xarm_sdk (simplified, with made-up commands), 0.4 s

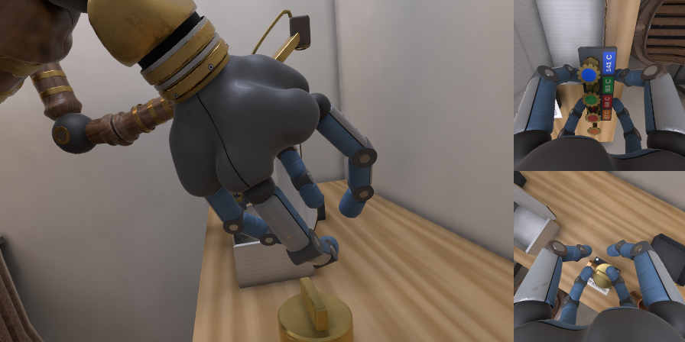R 660 -367 207, 53 31 -79, -13 -89 -44, 46, tips 0 -33 179, 33 0 179, 0 33 179, -33 0 179. L 578 98 118, -1 1 -100, -70 -72 0, 73, tips 0 46 178, 47 -4 178, 3 -46 177, -45 3 177. Base. Camera 575 -656 319, 10 98 -19, 99 -12 -11
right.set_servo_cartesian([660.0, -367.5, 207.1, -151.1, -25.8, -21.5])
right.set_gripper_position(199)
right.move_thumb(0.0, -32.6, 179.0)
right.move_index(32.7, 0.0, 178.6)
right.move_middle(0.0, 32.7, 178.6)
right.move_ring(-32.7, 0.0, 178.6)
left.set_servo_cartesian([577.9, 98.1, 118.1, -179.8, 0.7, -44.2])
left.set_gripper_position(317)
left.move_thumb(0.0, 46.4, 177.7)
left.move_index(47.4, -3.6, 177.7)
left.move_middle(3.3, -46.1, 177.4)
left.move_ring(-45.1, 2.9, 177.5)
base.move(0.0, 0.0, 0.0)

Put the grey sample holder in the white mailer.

right.set_servo_cartesian([659.9, -367.8, 207.1, -151.1, -25.8, -21.5])
right.set_gripper_position(200)
right.move_index(33.0, 0.0, 179.3)
right.move_middle(0.0, 33.0, 179.3)
right.move_ring(-33.0, 0.0, 179.3)
left.set_servo_cartesian([614.9, 14.5, 119.9, -179.9, 0.1, -44.7])
left.set_gripper_position(250)
left.move_thumb(2.0, 29.4, 171.7)
left.move_index(21.5, 15.4, 166.7)
left.move_middle(-15.4, -23.1, 167.4)
left.move_ring(-21.9, -15.0, 167.4)
base.move(0.1, 0.0, 0.0)
